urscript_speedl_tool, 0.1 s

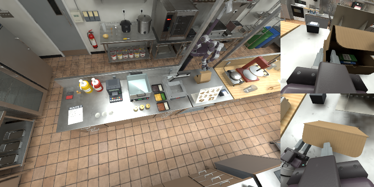R 1326 1349 1183, 42 74 -53, -79 1 -62, 0. L 1449 1422 1192, 14 22 -96, -99 0 -14, 26. Base. Camera 1540, 6 90 44, 100 -6 0

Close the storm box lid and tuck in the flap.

speedl(in_tool([-0.002, 0.003, -0.003, 0.00, 0.00, 0.00]), a=5) # right
rq_move(255) # right
speedl(in_tool([0.074, -0.240, -0.041, 0.15, -0.89, -0.13]), a=5) # left
rq_move(184) # left
set_base([0.000, 0.000, 0.00])
